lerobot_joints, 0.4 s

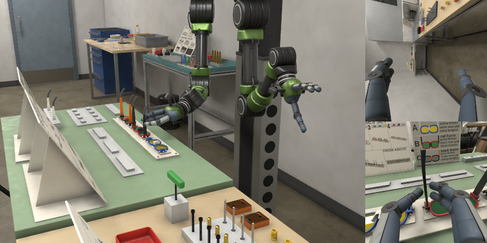R joints -59 10 90 -51 -33 150, 537 199 958, 96 -14 -25, -13 -99 2, 12, tips 0 -15 145, 12 15 147, -12 14 147. L joints 80 0 140 0 -108 0, 163 691 1087, 17 94 -31, -5 -31 -95, 126, tips 0 75 145, 12 -74 147, -12 -74 147. Torso joints 619. Base. Camera 1010 1641 1429, -38 -88 -30, -91 40 -2
{"right_j1.pos": -58.5, "right_j2.pos": 9.7, "right_j3.pos": 89.7, "right_j4.pos": -50.6, "right_j5.pos": -33.0, "right_j6.pos": 149.7, "right_grip.pos": 9, "right_thumb_x.pos": 0.0, "right_thumb_y.pos": -14.6, "right_thumb_z.pos": 145.2, "right_index_x.pos": 11.5, "right_index_y.pos": 14.5, "right_index_z.pos": 147.2, "right_middle_x.pos": -11.5, "right_middle_y.pos": 14.2, "right_middle_z.pos": 146.7, "left_j1.pos": 80.2, "left_j2.pos": -0.3, "left_j3.pos": 140.4, "left_j4.pos": 0.2, "left_j5.pos": -108.2, "left_j6.pos": -0.1, "left_grip.pos": 100, "left_thumb_x.pos": 0.0, "left_thumb_y.pos": 75.2, "left_thumb_z.pos": 145.4, "left_index_x.pos": 11.5, "left_index_y.pos": -74.0, "left_index_z.pos": 146.6, "left_middle_x.pos": -11.5, "left_middle_y.pos": -74.0, "left_middle_z.pos": 146.6, "t1.pos": 618.9, "forward.pos": 0.0, "left.pos": 0.0, "turn_left.pos": 0.0}

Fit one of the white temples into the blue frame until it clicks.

{"right_j1.pos": -61.9, "right_j2.pos": 5.6, "right_j3.pos": 98.0, "right_j4.pos": -49.7, "right_j5.pos": -38.3, "right_j6.pos": 147.9, "right_grip.pos": 9, "right_thumb_x.pos": 0.0, "right_thumb_y.pos": -14.8, "right_thumb_z.pos": 145.4, "right_index_x.pos": 11.5, "right_index_y.pos": 13.6, "right_index_z.pos": 146.2, "right_middle_x.pos": -11.5, "right_middle_y.pos": 13.7, "right_middle_z.pos": 146.7, "left_j1.pos": 80.3, "left_j2.pos": -0.3, "left_j3.pos": 140.4, "left_j4.pos": 0.2, "left_j5.pos": -108.1, "left_j6.pos": -0.1, "left_grip.pos": 100, "left_thumb_x.pos": 0.0, "left_thumb_y.pos": 75.2, "left_thumb_z.pos": 145.4, "left_index_x.pos": 11.5, "left_index_y.pos": -74.1, "left_index_z.pos": 146.5, "left_middle_x.pos": -11.5, "left_middle_y.pos": -74.1, "left_middle_z.pos": 146.5, "t1.pos": 618.9, "forward.pos": 0.0, "left.pos": 0.1, "turn_left.pos": 0.0}
